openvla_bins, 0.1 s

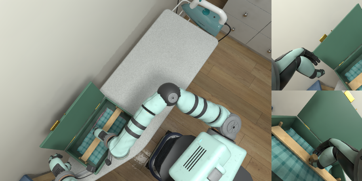R -169 210 958, -12 17 98, -80 -60 0, 18, tips 12 23 104, 18 52 106, 3 54 105. L -268 263 741, -10 17 98, 82 58 -1, 24, tips 13 -21 105, 18 -57 106, 4 -58 105. Base. Camera 1921, -1 -25 -97

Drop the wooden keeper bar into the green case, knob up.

129 129 128 128 127 128 9 128 128 128 128 128 128 128 128 128 128 128 128 128 128 128 77 128 128 128 128 128 128 128 128 128 128 128 128
